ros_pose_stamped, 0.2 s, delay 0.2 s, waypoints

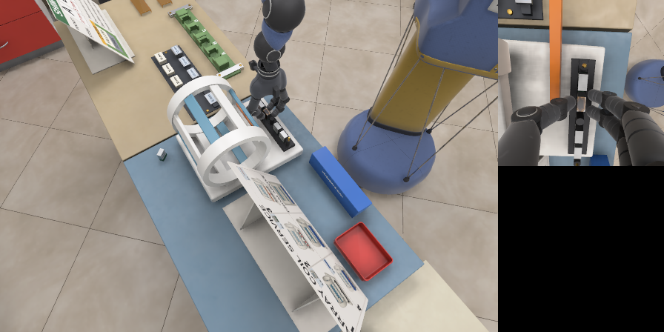R 573 -620 75, -1 1 -100, -77 64 2, 19, tips 0 -21 177, 15 21 178, -15 21 178. Base. Camera 1131 -470 844, -41 -16 -90, -34 94 -1
pose: {position: {x: 0.5730, y: -0.6204, z: 0.0747}, orientation: {x: 0.426, y: -0.905, z: -0.009, w: 0.003}}
gripper: {position: 0.0187}
thumb: {thumb_x: 0.0000, thumb_y: -0.0205, thumb_z: 0.1768}
index: {index_x: 0.0152, index_y: 0.0206, index_z: 0.1782}
middle: {middle_x: -0.0152, middle_y: 0.0208, middle_z: 0.1780}
base: {forward: 0.0000, left: 0.0000, turn_left: 0.000}

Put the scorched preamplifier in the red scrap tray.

pose: {position: {x: 0.5730, y: -0.6205, z: 0.0745}, orientation: {x: 0.420, y: -0.908, z: -0.011, w: 0.001}}
gripper: {position: 0.0000}
thumb: {thumb_x: 0.0000, thumb_y: -0.0160, thumb_z: 0.1770}
index: {index_x: 0.0152, index_y: 0.0159, index_z: 0.1784}
middle: {middle_x: -0.0152, middle_y: 0.0129, middle_z: 0.1781}
